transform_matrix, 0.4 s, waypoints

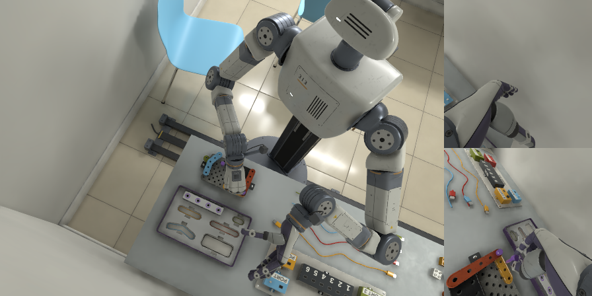R 389 22 98, -1 0 -100, 57 82 -1, 3, tips 15 33 124, 17 58 125, 6 45 63, -10 43 56, -22 42 51. L 568 214 441, 83 -53 -19, -45 -82 35, 96, tips 15 12 123, 21 -106 124, 4 -106 125, -13 -107 122, -28 -104 102. Base. Camera 695 161 1312, -28 -23 -93, -76 65 7
right matrix: -0.825 0.566 -0.007 0.389 0.566 0.825 -0.003 0.022 0.004 -0.006 -1.000 0.098; gripper: 0.003; thumb: 0.015 0.033 0.124; index: 0.017 0.058 0.125; middle: 0.006 0.045 0.063; ring: -0.010 0.043 0.056; little: -0.022 0.042 0.051
left matrix: 0.342 -0.449 0.826 0.568 0.200 -0.824 -0.531 0.214 0.918 0.347 -0.192 0.441; gripper: 0.096; thumb: 0.015 0.012 0.123; index: 0.021 -0.106 0.124; middle: 0.004 -0.106 0.125; ring: -0.013 -0.107 0.122; little: -0.028 -0.104 0.102
base: 0.000 0.000 0.000

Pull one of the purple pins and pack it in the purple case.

right matrix: -0.824 0.567 -0.003 0.476 0.567 0.824 0.000 0.035 0.002 -0.002 -1.000 0.091; gripper: 0.000; thumb: 0.018 0.060 0.113; index: 0.021 0.032 0.112; ring: -0.010 0.042 0.056
left matrix: 0.342 -0.450 0.825 0.568 0.200 -0.823 -0.531 0.214 0.918 0.347 -0.192 0.441
